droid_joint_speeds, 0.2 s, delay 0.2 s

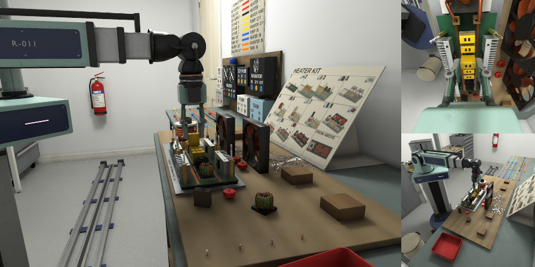R joints -53 89 43 43 0 -89 -85, 377 437 100, 0 0 -100, 67 74 0, 31. Torso joints 699. Base. Camera 829 -141 276, -58 78 -24, 81 59 -3

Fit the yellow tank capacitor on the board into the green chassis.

[0.00, -0.01, 0.000, 0.000, 0.00, 0.01, 0.00, 0.79, 0.000, 0.000, 0.000, 0.00]
